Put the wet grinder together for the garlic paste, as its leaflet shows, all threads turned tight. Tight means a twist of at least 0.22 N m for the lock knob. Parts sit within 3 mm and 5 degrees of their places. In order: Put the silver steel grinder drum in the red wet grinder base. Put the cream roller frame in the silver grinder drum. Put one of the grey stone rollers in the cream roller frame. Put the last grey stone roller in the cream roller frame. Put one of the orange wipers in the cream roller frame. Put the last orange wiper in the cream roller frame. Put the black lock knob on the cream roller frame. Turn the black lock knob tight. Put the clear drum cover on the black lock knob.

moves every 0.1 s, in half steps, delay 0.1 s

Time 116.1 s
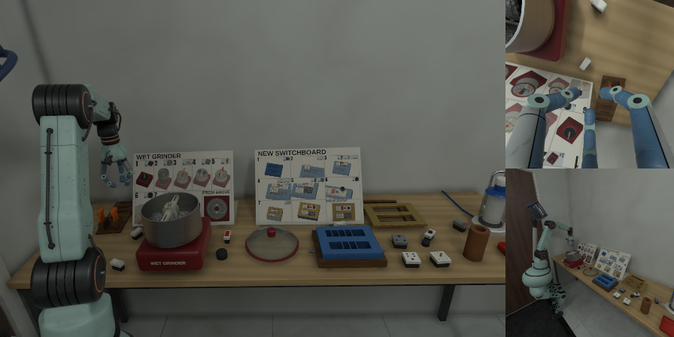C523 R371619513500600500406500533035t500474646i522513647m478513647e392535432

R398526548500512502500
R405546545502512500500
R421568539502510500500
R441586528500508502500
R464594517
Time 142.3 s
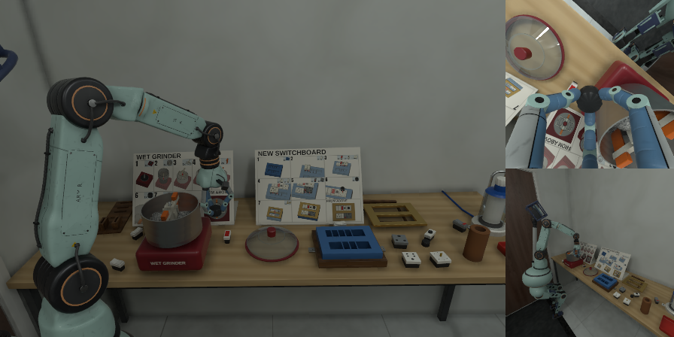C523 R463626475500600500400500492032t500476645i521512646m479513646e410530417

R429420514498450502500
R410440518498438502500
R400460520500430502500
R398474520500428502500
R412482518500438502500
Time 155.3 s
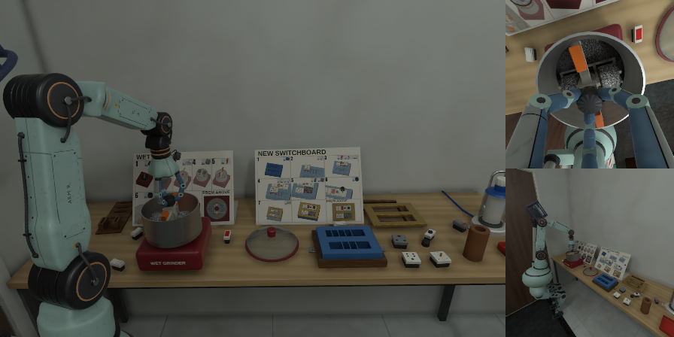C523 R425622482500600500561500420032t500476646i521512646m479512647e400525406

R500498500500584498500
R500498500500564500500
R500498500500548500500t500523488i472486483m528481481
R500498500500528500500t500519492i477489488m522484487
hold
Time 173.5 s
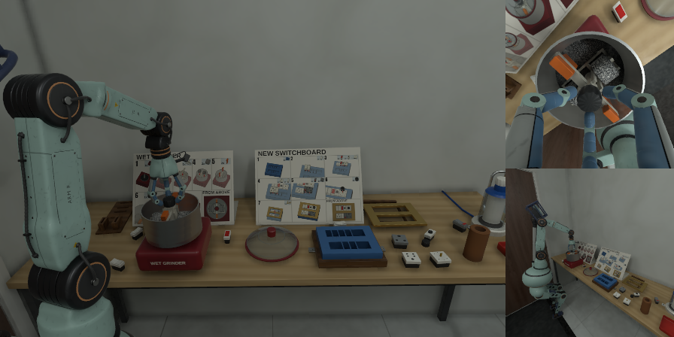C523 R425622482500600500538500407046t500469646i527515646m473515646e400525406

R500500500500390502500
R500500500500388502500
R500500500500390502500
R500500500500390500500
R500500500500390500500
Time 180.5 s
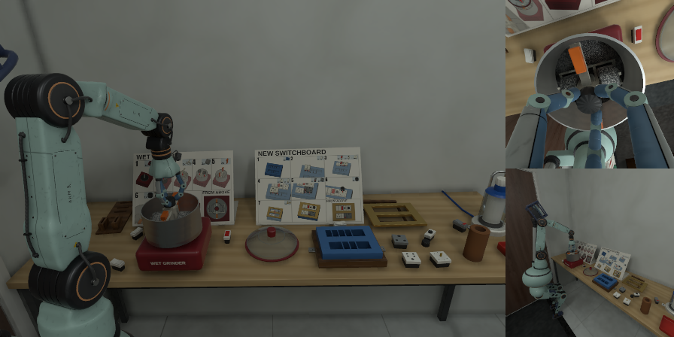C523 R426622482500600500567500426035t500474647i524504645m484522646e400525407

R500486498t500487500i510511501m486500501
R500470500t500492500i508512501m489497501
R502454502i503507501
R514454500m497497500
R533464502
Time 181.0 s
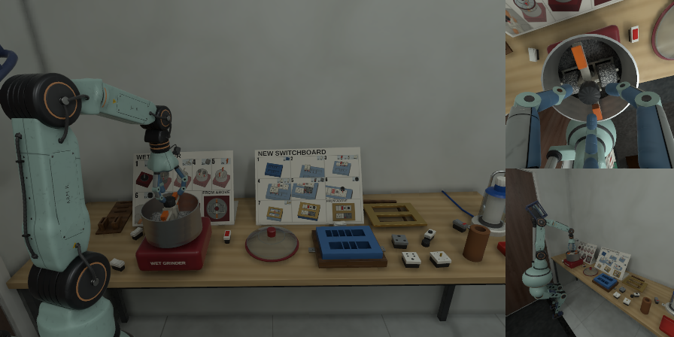C523 R426616482500600500567500426058t500463646i533517646m470521647e399525405

R557490504
R581514505m499499500
R602524506500498500500
R612528505
R620532504500498498500
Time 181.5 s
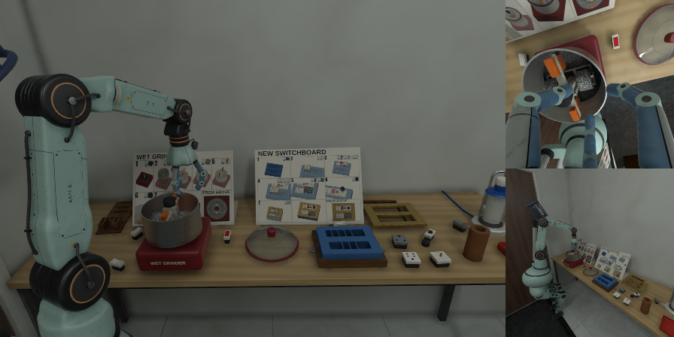C523 R444614483499600500567500426058t500463646i532518647m468518647e403527411

R622532505
R622532507502498498500
R622532507
R620532506502496498500
R618536506
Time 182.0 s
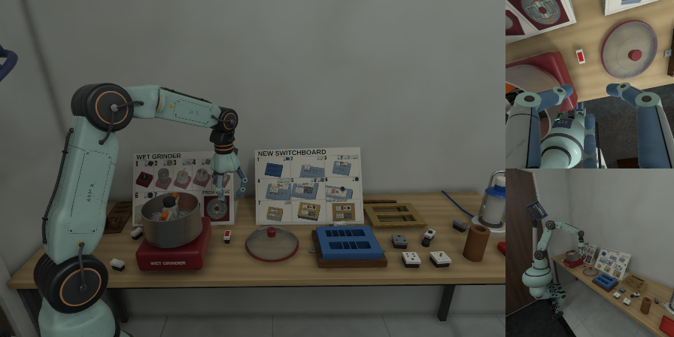C523 R477622485499600500569501427058t500463646i532518647m468518647e420535426

R612548507
R602560506499498496500
R581580503
R555592503
R531582502
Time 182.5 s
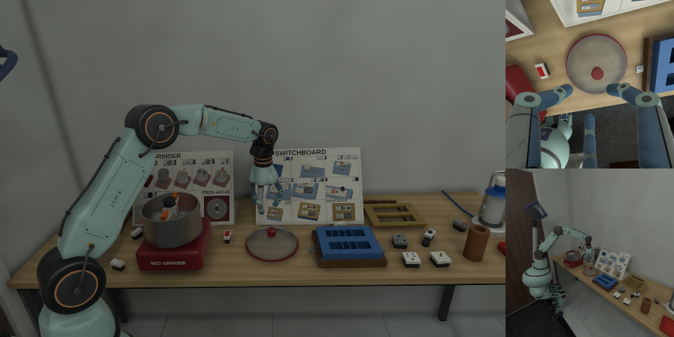C523 R505637486499600499570500429058t500463646i532518647m468518647e440550435

R512564502
R502540502
R498520500
hold
R500502500
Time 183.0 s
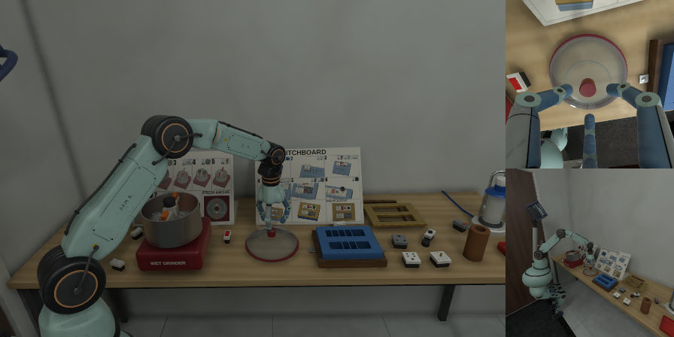C523 R510652486500600500570500429058t500463646i532518647m468518647e446556438

hold
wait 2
R498502500t500504500i495498500m505498500
R498508502
R499518504t500504500m505498500
R497528506t500504500i496498500m504497500
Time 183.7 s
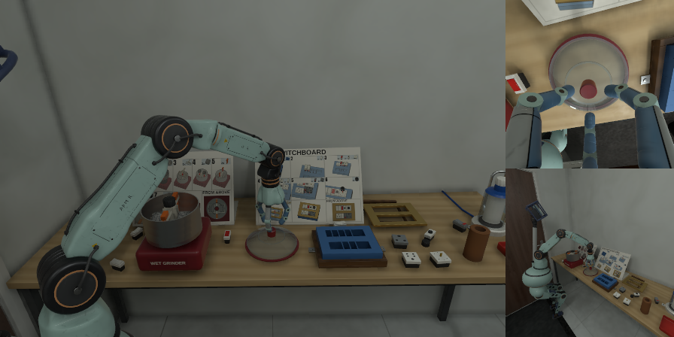C523 R509653487500600500570500429050t500466646i529516647m472517647e446557439

R499534504t500504500i496498500m504497500
R500532500t500504500i496498500m504497500
R500522500t500504500i496498500m504497500
R500512500t500504500i496498500m504497500
Rt500504500i496498500m505498500
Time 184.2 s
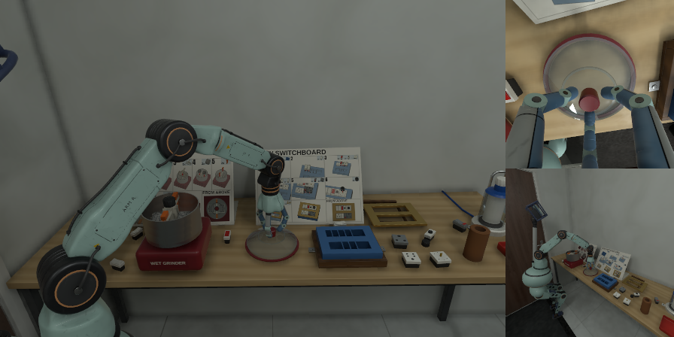C523 R509661487500600500570500429038t500472646i523514647m477513647e447560441

Rt500504501i496497500m505498500
R500500500t500504501i496497500m505498500
Rt500504500i496497500m501500500
Rt500506500i496498500m499500500
Rt500505498i494497498m507496497
Rt500514494i483491491m519489490
Rt500518490i477486485m526485484
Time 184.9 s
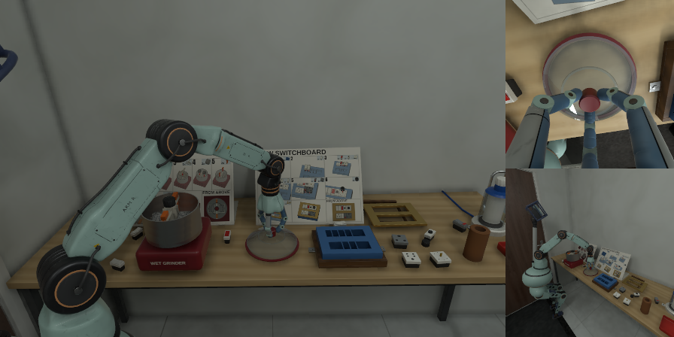C523 R509661487500600500570500429026t500479647i518511647m482511647e448560441

Ri478487486m524486486
hold
R500494500t500517492
R500486500
R500468500
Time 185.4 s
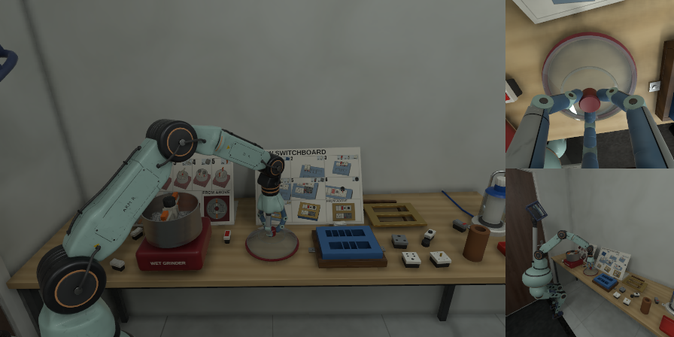C523 R509660487500600500570500429024t500480646i517510646m483510646e447560441

R500446500
R500416500t500518491i477487485m524486485
R496396501t500520489i474486482m527484482
R486384500500496502500t500523488i471484480m529483480
R474382500500494502500t500524487i470484479m531482478
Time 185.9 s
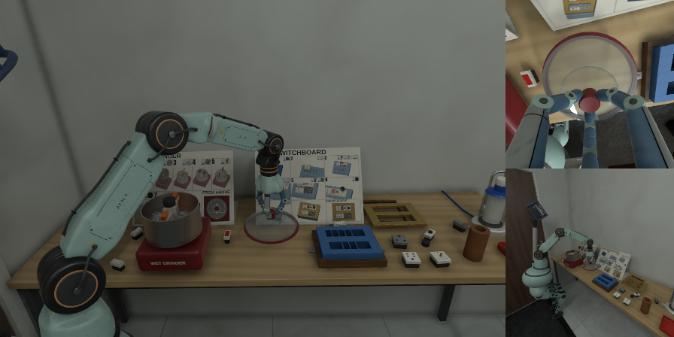C523 R508640487500600500571500429024t500480646i517510646m483510646e443553437

R453392498500492500500
R433400497500488500500
R413414496498484500500
R400432496498482502500
R390448495500480502500
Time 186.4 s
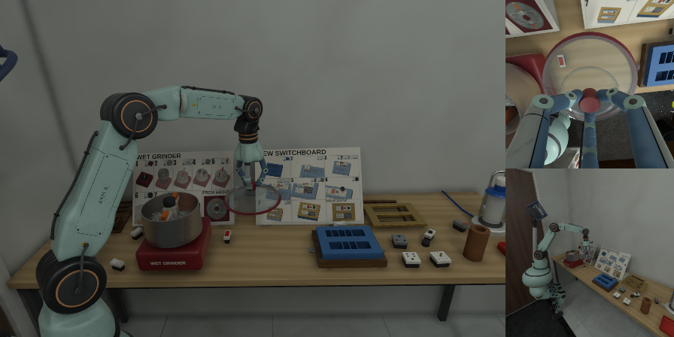C523 R491613486501600500578499438023t500480646i517510646m483510646e429540430

R384458494500478502500
R380462492498476502500
R382466492498478502500
R382466494500478502500
R382466494500478502500
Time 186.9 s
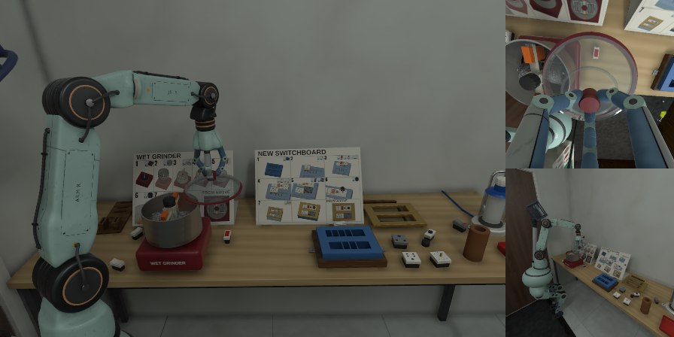C523 R459601484500600500589500455023t500480646i517510646m483510646e409529417

R384466494498478502500
R390470493498478502500
R408486494500482502500
R429504496500488502500
R453524498500492502500
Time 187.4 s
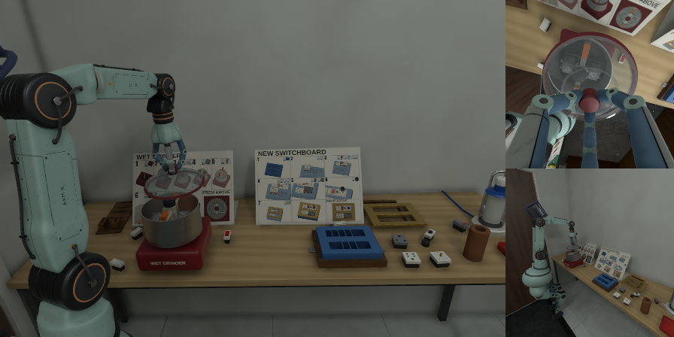C523 R430595482501600500596499473023t500480646i517510646m483510646e398525403

R476538499
R490532499500498502500
R496516501
R500504500
hold
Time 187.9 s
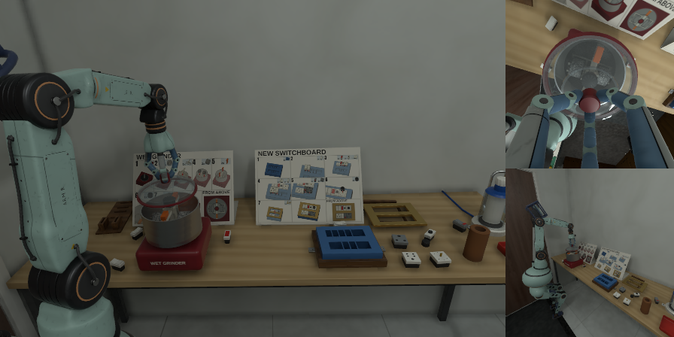C523 R425602482500600500597500476023t500480646i517510646m483510646e398524401

R500500500
hold
Rm531483478
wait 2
R500506500496500501500
R500514500494500499500
R500522502492500497500
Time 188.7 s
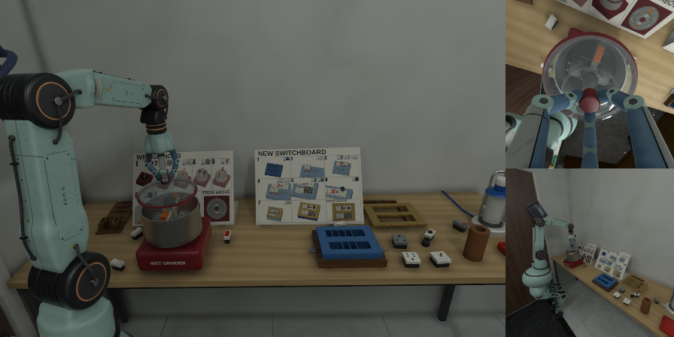C523 R425603481500600498597500476023t500480646i517510646m483510646e398525402

R500526500490500497500
R500528502490500497500
R500526502492500497500
R500520502
R498516500498500500500
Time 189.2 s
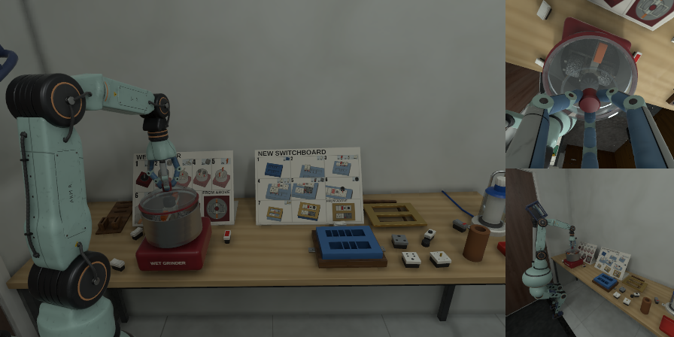C523 R426610482502599490597495476023t500480646i517510646m483510646e400526408

R498508502
R499502506
R499502506502500500500
R498504502504500501500
R500506498508500503500
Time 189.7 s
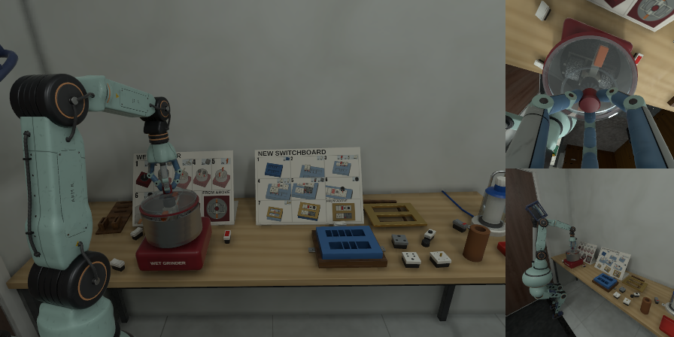C523 R425612483502599490597496476023t500480646i517510646m483510646e400526409

R501508496510500503500
R501510496508500503500
R501508496506500501500
R502504498504500501500
hold
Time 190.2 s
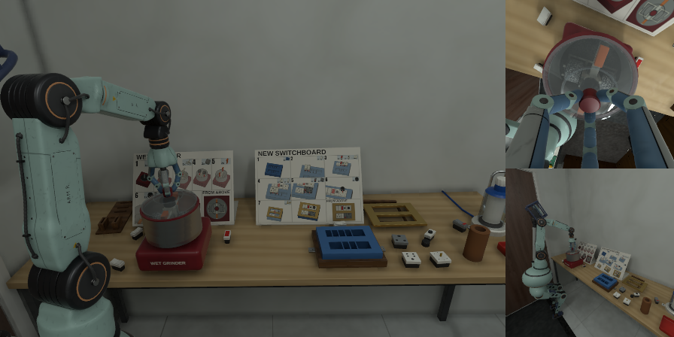C523 R425614482500600498597499476023t500480646i517510646m483510646e399525405

hold
R500502500t500518492i477487486m525487485
Rt500506497i491495496m509495496
R500500500t500499500i501500500m499500500
Rt500497500i502502500m497501500
R500496500t500496500i504502500m496502500
R500490500t500483500i515509500m485509500
R500476500t500472500i525514500m475515500
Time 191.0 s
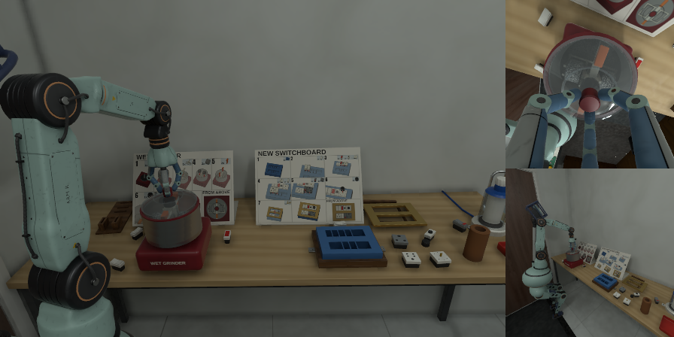C523 R426613482500600498597500476032t500476646i520512646m479512647e399525405

R500460500t500465500i531518500m469518500
R500438500t500463500i533519500m467519499
R500424500t500470501i528516501m473516500
R496430488t500480500i519511500m480511499
R491444475i511506499m489506499
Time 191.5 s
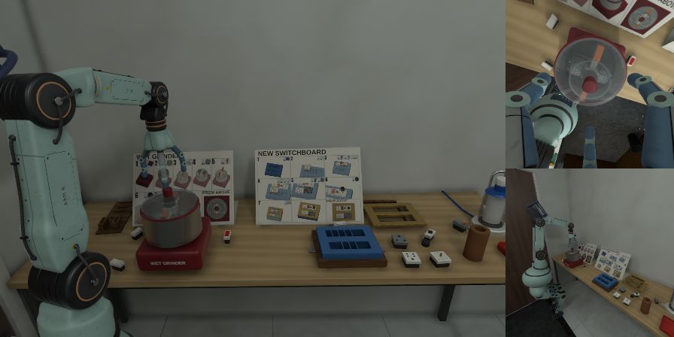C523 R425598481500600498597500476133t500425648i564537648m436537647e398525402

R487466467t500495499
R489484463
R492494473
R496498486t500501500
Rt500501500
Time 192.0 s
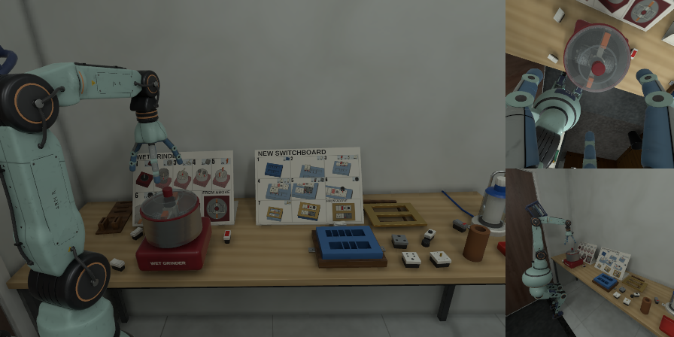C523 R423591473500600498597500476142t500417647i571541647m429541646e395524393

R500500500
hold
hold
hold
hold
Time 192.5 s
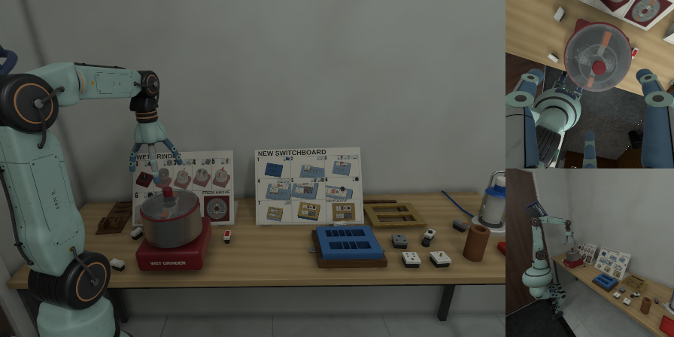C523 R423591473500600498597500476142t500418647i571541647m429541646e395524393

hold
hold
hold
hold
hold
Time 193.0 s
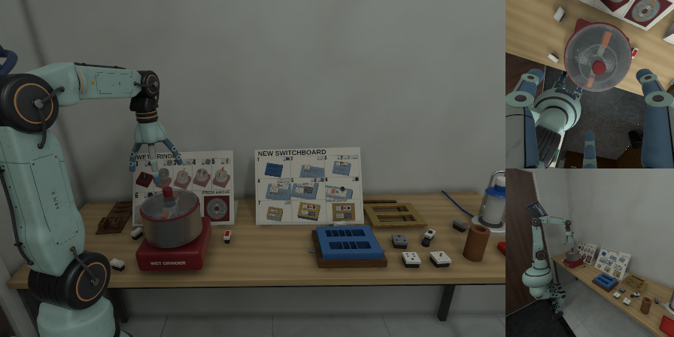C523 R423592473500600498597500476142t500418647i571541647m429541646e395524393

done
